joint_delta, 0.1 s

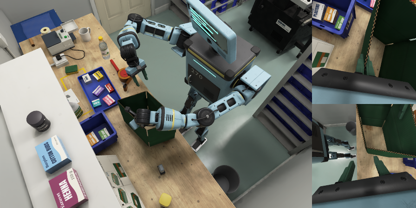R joints 120 57 -91 107 122 -83 -39, 401 -213 319, -1 42 -91, 100 3 0, 56. L joints 98 -4 -67 41 88 -89 -44, 578 -57 243, 1 -38 -93, -100 -2 0, 3. Torso joints 515. Base. Camera 824 422 1398, -31 -37 -87, -75 67 -2

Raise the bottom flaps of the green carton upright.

R503500502499501498500500 L498499496499497500500497 T499 B500500500
